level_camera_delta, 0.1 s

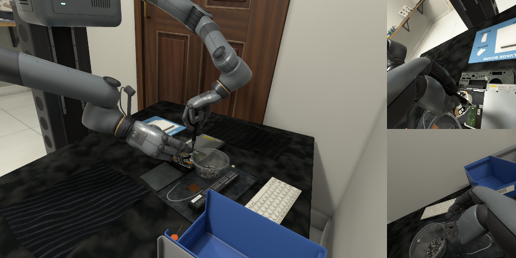R -16 323 556, 72 50 48, 55 -1 -83, 8, tips 16 29 123, 25 64 125, 6 44 75, -13 40 67. L 31 337 716, -5 100 -6, 99 6 12, 8, tips 17 -35 123, 25 -58 124, 6 -59 124, -14 -43 56. Base. Camera 960, 3 44 90, 100 -7 0

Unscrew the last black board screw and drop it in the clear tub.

R500500500500500500500t500500501i500499500m500500500r500500500 L501500499499559501492t506465482i499518492m500520489r500500500 B500500500
